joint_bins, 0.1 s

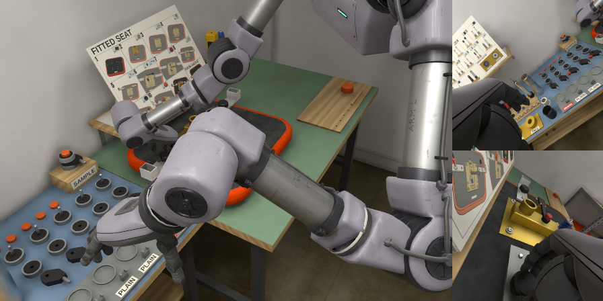R joints 29 -2 34 -17 -97 159, 419 -322 80, 0 -1 -100, -90 -44 0, 31, tips 14 23 124, 23 70 125, 5 69 125, -12 42 56, -28 39 51. L joints 10 36 124 52 -89 -18, 476 324 405, 6 7 -100, -74 67 0, 96, tips 15 12 123, 26 -105 124, 5 -106 125, -16 -106 122, -40 -102 103. Torso joints 658. Base. Camera 427 719 893, -15 -77 -62, -98 21 -3

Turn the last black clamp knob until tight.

129 128 126 129 128 129 43 128 128 128 128 128 128 128 128 128 128 128 128 128 128 128 128 128 128 128 128 128 255 128 128 128 128 128 128 128 128 128 128 128 128 128 128 128 128 128 128 128
